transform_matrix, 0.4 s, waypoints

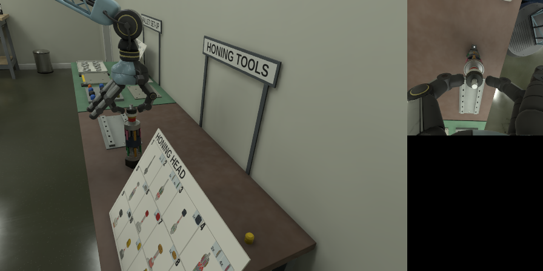R 620 -209 220, -3 1 -100, -83 55 3, 42, tips 0 -34 158, 30 124 157, 0 31 160, -30 124 158. Camera 15 -759 580, 80 36 -48, 45 -89 9
matrix: -0.550 -0.835 -0.033 0.620 -0.835 0.550 0.010 -0.209 0.010 0.033 -0.999 0.220; gripper: 0.042; thumb: 0.000 -0.034 0.158; index: 0.030 0.124 0.157; middle: 0.000 0.031 0.160; ring: -0.030 0.124 0.158

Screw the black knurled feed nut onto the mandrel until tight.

matrix: -0.515 -0.856 -0.034 0.621 -0.857 0.515 0.008 -0.224 0.010 0.033 -0.999 0.235; gripper: 0.028; thumb: 0.000 -0.026 0.156; index: 0.030 0.121 0.160; middle: 0.000 0.021 0.157; ring: -0.030 0.120 0.161
